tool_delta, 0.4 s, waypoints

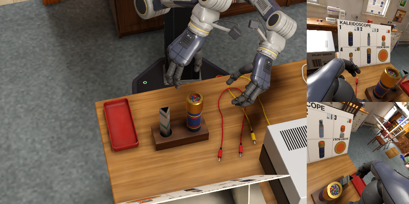R 51 1046 910, 0 100 0, -75 0 -66, 66, tips 15 6 124, 24 88 126, 7 87 125, -10 40 66, -22 39 60. L 194 1138 922, -72 69 -13, -16 2 99, 64, tips 15 -7 125, 24 -86 126, 7 -87 125, -10 -40 66, -21 -39 60. Base. Camera 1311, -3 79 62, 100 4 0

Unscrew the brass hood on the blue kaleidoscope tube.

R530491562500500547501t500500500i500499500m500500500r500500500l500500500 L507492589504543494499t500500500i500500500m500500500r500500500l500500500 B500500500
